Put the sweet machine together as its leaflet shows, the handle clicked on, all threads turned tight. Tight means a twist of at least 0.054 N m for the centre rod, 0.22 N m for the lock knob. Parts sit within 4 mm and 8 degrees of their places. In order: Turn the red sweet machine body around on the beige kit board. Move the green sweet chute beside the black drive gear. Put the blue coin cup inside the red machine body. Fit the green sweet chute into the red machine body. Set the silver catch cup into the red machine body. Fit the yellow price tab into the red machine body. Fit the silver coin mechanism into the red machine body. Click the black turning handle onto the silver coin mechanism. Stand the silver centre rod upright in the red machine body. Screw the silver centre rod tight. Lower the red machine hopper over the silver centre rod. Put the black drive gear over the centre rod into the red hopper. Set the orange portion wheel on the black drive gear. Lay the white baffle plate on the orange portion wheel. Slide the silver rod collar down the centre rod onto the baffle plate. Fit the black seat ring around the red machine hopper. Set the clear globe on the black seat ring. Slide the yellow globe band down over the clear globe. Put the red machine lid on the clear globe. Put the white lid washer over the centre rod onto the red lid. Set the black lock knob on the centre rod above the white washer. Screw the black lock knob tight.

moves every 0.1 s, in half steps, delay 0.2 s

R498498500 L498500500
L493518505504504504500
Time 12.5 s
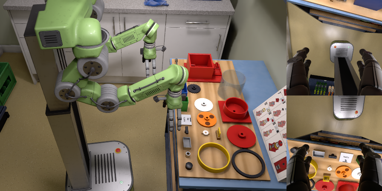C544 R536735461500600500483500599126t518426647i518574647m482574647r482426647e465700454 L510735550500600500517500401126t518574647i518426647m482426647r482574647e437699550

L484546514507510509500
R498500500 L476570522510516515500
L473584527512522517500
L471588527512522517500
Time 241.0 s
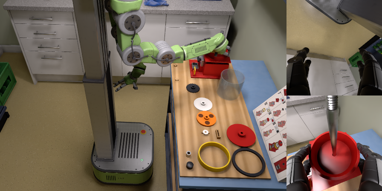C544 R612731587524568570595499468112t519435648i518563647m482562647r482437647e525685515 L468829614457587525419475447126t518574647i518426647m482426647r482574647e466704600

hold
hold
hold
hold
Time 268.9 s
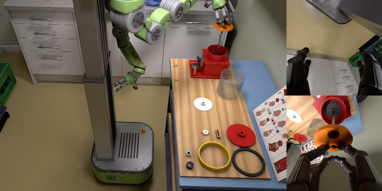C544 R615682587548582469554501584019t518481646i518516646m482505646r482494646e534647551 L468829614457587525419475447126t518574647i518426647m482426647r482574647e468703600

R498504498
R498506500t501511496i499483493
hold
R498502498
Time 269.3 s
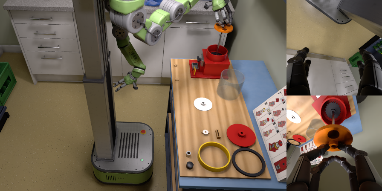C544 R615683587548582469553501585019t518481646i518516646m482505646r482494646e534649551 L468829614457587525419475447126t518574647i518426647m482426647r482574647e468703600

hold
hold
R498498496
hold
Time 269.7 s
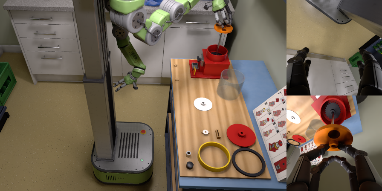C544 R616684587548582469553501585019t519481646i518516646m482505646r482494646e534649551 L468829614457587525419475447126t518574647i518426647m482426647r482574647e468703600

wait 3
R496496496
hold
hold
R496498496
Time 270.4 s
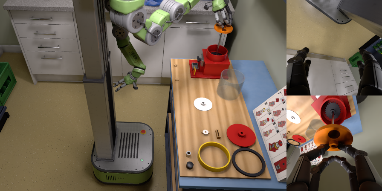C544 R615684587548582469553501585019t519481646i518516646m482505646r482494646e534649551 L468829614457587525419475447126t518574647i518426647m482426647r482574647e468703600

hold
hold
R496510498502494496500
R496524498501488494500
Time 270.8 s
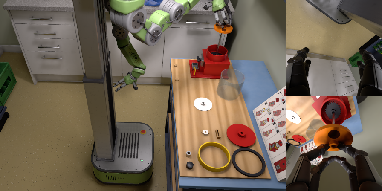C544 R615684586548582469553501585019t519481646i518516646m482505646r482494646e534649551 L468829614457587525419475447126t518574647i518426647m482426647r482574647e468703600

R496536496500490496500
R498542496
R498558498
R498570498
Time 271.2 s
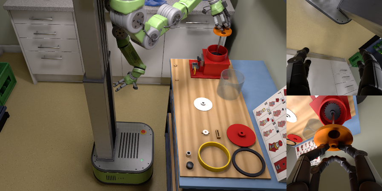C544 R615691586552581472548499588019t519481646i518516646m482505646r482494646e531656548 L468829614457587525419475447126t518574647i518426647m482426647r482574647e468703600

R498574498t499510497i501483493
R498576498i501483493
R498576498i501483493
R498576498t500508497i501488495m500489495r500510495
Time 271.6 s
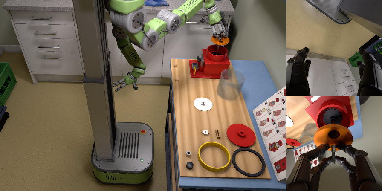C544 R615708587552581472548499588019t518481647i518516646m482505646r482494646e530663548 L468829614457587525419475447126t518574647i518426647m482426647r482574647e468703600

R498574498t500505498i502493497m500493497r500506497
R498568498i502493497
R498550498t500506498i502491497m500492496r500508497
R498530498t500505498i502492497m500493497r500507497
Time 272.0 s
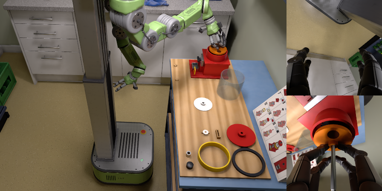C544 R615724587552581472548500588020t518480647i518516646m482505646r482493646e530668548 L468829614457587525419475447126t518574647i518426647m482426647r482574647e468703600

R498512498i502492497
Ri502492497
Ri502492497
Ri502492498
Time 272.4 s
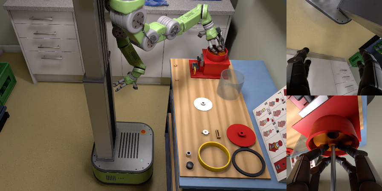C544 R615727587552581472548499588020t518480646i518516646m482505646r482493646e530670548 L468829614457587525419475447126t518574647i518426647m482426647r482574647e468703600

Ri502492498
Ri502492497
Ri502492497
Ri502492497
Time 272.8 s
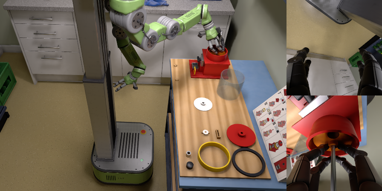C544 R615727587552581472548499588020t518480646i518516646m482505646r482493646e530670548 L468829614457587525419475447126t518574647i518426647m482426647r482574647e468703600

Rt500504499i501494498m500495498r500505498
Rt500501499i500498499m500498499r500502499
Rt500499500i500501500m500501500r500499500
Rt500499500i500501500m500501500r500499500
Rt500498500i500502500m500502500r500498500
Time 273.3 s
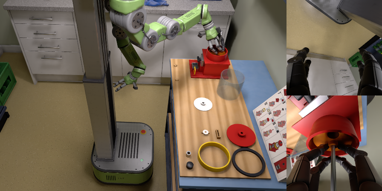C544 R615727587552581472548499588022t518479646i518517646m482506646r482492646e530670548 L468829614457587525419475447126t518574647i518426647m482426647r482574647e468703600

Rt500498500i500503500m500502500r500498500
Rt500495500i500506500m500507500r500493500
Rt500491500i500509500m500517500r500483500
Rt500494500i500507500m500518500r500484500
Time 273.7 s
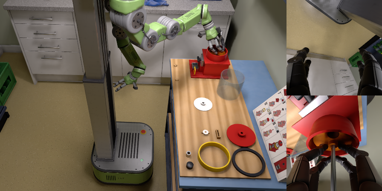C544 R615727587552581472548499588028t518476647i518520646m482509646r482490646e530670548 L468829614457587525419475447126t518574647i518426647m482426647r482574647e468703600

Rt500498500
Rt500502500r500494500
Rt500503500
hold
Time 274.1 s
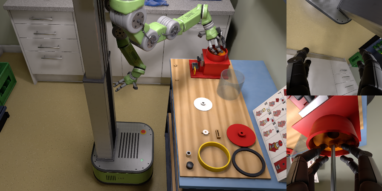C544 R615727587552581472548499588040t518471647i518526646m482526646r482474646e530670548 L468829614457587525419475447126t518574647i518426647m482426647r482574647e468703600

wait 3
R496496498
R486480503
R475462510
R469452515e484498503
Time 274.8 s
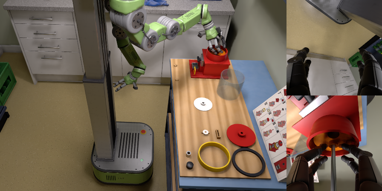C544 R614725587552581472548499588038t518473647i518527646m482527646r482473646e530669548 L468829614457587525419475447126t518574647i518426647m482426647r482574647e468703600

R467450515
R465452513
R464454507
R453470490
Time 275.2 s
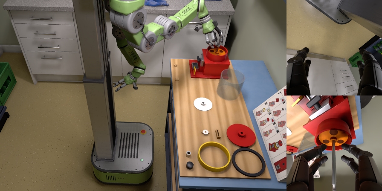C544 R608715590552581473548499588038t518473647i518527646m482527646r482473646e526669548 L468829614457587525419475447126t518574647i518426647m482426647r482574647e468703600

R441486471
R433510446
R427528428500502502500
R426540416
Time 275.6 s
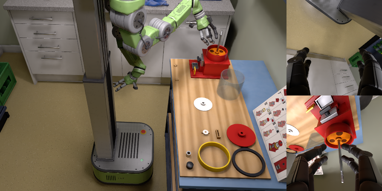C544 R595713584552581473548499588038t518473647i518527646m482527646r482473646e518673542 L468829614457587525419475447126t518574647i518426647m482426647r482574647e468703600

R430542416
R438544411498504500500
R446544408
R459546401498504502500
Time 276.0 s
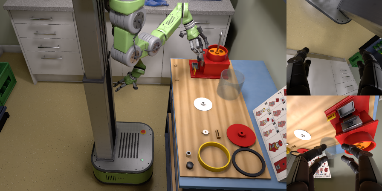C544 R581721566552581472549499587038t518473647i518527646m482527646r482473646e504683525 L468829614457587525419475447126t518574647i518426647m482426647r482574647e468703600

R473546398
R489546395
R501544394500502500500
R513542394
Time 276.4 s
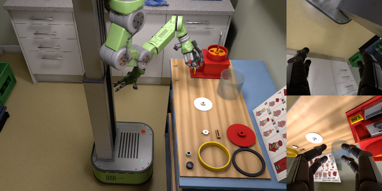C544 R576731544551582472550499587038t518473647i518527646m482527646r482473646e493689508 L468829614457587525419475447126t518574647i518426647m482426647r482574647e468703600

R519542396498502502500
R525540397
R525540401500502500500
R523538420
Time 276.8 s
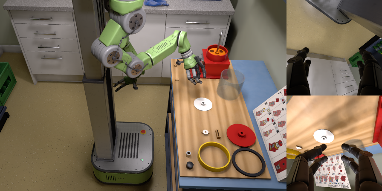C544 R580739525549582471551500586038t518473647i518527646m482527646r482473646e486692500 L468829614457587525419475447126t518574647i518426647m482426647r482574647e468703600

R517534442
R511524471
R505516490
R502510498
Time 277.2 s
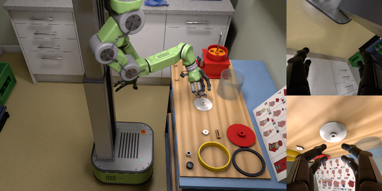C544 R584746512549582471551499586038t518473647i518527646m482527646r482473646e483694498 L468829614457587525419475447126t518574647i518426647m482426647r482574647e468703600

R502508498
R502506500
R502504500
hold
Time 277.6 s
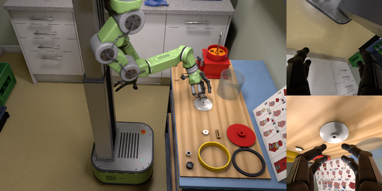C544 R584748512549582471551500586038t518473647i518527646m482527646r482473646e483695499 L468829614457587525419475447126t518574647i518426647m482426647r482574647e468703600

R500502498
hold
R500502500
R500500500
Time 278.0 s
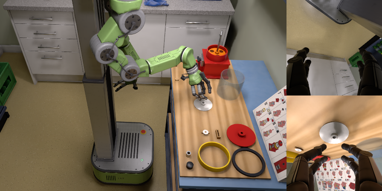C544 R585748512549582471551499586038t518473647i518527646m482527646r482473646e484695499 L468829614457587525419475447126t518574647i518426647m482426647r482574647e468703600

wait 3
R500500500
R502500500
hold
R500500500
hold
hold
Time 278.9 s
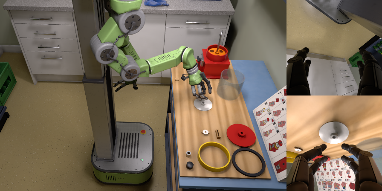C544 R585748512549582471551500586038t518473647i518527646m482527646r482473646e484695499 L468829614457587525419475447126t518574647i518426647m482426647r482574647e468703600

R504518498498502500500
R510536495
R512544495
R511540493
R509532493
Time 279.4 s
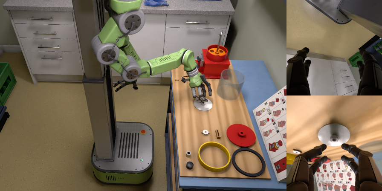C544 R587754511549582470552501585038t518473647i518527646m482527646r482473646e486696500 L468829614457587525419475447126t518574647i518426647m482426647r482574647e468703600

R506524495
R504512498
hold
R498502498
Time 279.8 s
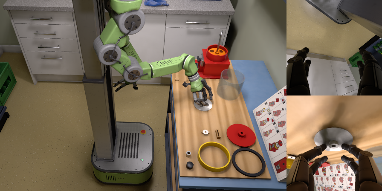C544 R588759510549582470552500585037t518473647i518526646m482527646r482473646e487698500 L468829614457587525419475447126t518574647i518426647m482426647r482574647e468703600

Rt500503500i500498500m500497500r500502500
Rt500505500i500496500m500495500r500505500
hold
Rt500505500i500496500m500495500r500504500
Rt500505500i500496500m500495500r500504500
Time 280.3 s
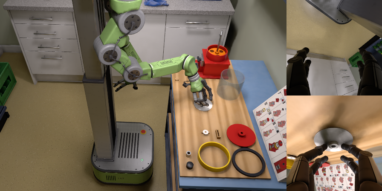C544 R588759510549582470552500585031t518477647i518524646m482523646r482477646e487698500 L468829614457587525419475447126t518574647i518426647m482426647r482574647e468703600

Rt500505500m500495500r500504500
Rt500505500i500496500m500495500r500504500
Rt501500500i500496500m500495500r500504500
Rm500495500r500504500
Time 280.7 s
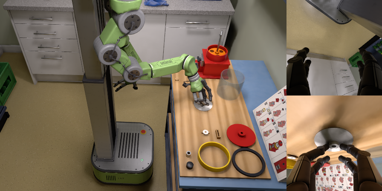C544 R588759510549582470552500585024t518481647i518521646m482518646r482481646e487698500 L468829614457587525419475447126t518574647i518426647m482426647r482574647e468703600

Ri500496500m500495500r500504500
Rt500499500i500501500m500495500r500504500
Rm500495500r500504500
Rm500495500r500504500
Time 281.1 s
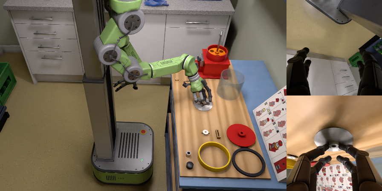C544 R588759510549582470552500585023t518480647i518519646m482511647r482486646e487698500 L468829614457587525419475447126t518574647i518426647m482426647r482574647e468703600

Rm500495500r500505500
Rm500495500r500505500
Rr500505500
Rr500505500
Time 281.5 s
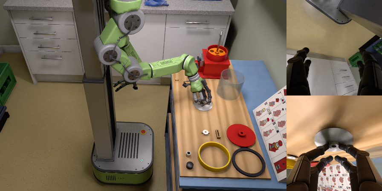C544 R588759510549582470552500585023t518480647i518519646m482506647r482491647e487698500 L468829614457587525419475447126t518574647i518426647m482426647r482574647e468703600

Rt500501500i500499500m500498499r500501499
Rt500506498i500493498m500492496r500507496
Rt500510497i500487496m500486493r500513493
Rt500512495i500484494m500483491r500516492
Rt500511496
hold
Rt500509497i500487496m500486493r500514494
Rt500511496i500486495m500484492r500515493
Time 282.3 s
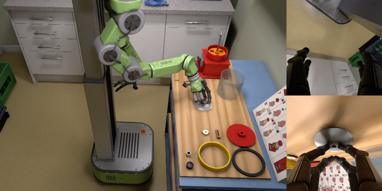C544 R588760510549582470552500585019t518482646i518517646m482504646r482493646e487698500 L468829614457587525419475447126t518574647i518426647m482426647r482574647e468703600

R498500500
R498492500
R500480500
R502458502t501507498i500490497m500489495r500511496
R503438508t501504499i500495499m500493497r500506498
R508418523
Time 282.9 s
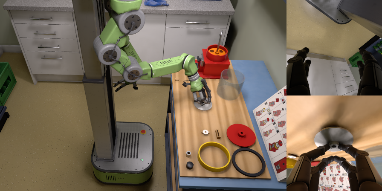C544 R588757510549582470552500585019t518482646i518517646m482504646r482493646e487697500 L468829614457587525419475447126t518574647i518426647m482426647r482574647e468703600

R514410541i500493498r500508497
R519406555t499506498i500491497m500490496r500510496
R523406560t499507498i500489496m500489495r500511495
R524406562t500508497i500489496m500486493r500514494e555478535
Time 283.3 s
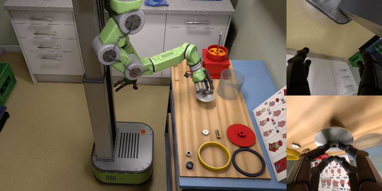C544 R590737518549582470552500585017t519483646i518517646m482504646r482493646e491693502 L468829614457587525419475447126t518574647i518426647m482426647r482574647e468703600

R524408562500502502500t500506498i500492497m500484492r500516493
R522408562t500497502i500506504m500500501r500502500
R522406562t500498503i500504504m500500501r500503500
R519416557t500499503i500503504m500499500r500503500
